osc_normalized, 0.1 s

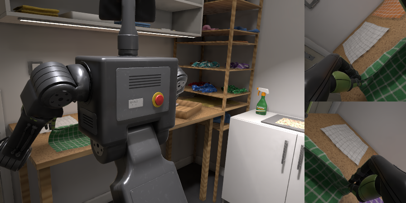R 540 -117 79, 14 0 -99, 97 17 14, 0, tips 16 36 123, 21 47 124, 4 42 124, -12 47 122, -27 49 109. L 539 90 80, 13 0 -99, -98 17 -13, 0, tips 16 -42 126, 21 -54 126, 6 -48 126, -12 -47 122, -27 -49 109. Base. Camera -555 401 453, 73 -64 -22, -65 -76 3

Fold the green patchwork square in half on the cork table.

[-0.039, 0.005, 0.014, -0.004, -0.012, -0.003, 1.00, 0.000, 0.000, 0.000, 0.000, 0.000, 0.000, 0.000, 0.000, 0.000, 0.000, 0.000, 0.000, 0.000, 0.000, 0.000, -0.039, 0.003, 0.008, -0.002, -0.020, 0.002, 1.00, 0.000, 0.000, 0.000, 0.000, 0.000, 0.000, 0.000, 0.000, 0.000, 0.000, 0.000, 0.000, 0.000, 0.000, 0.000, 0.000, 0.000, 0.000]
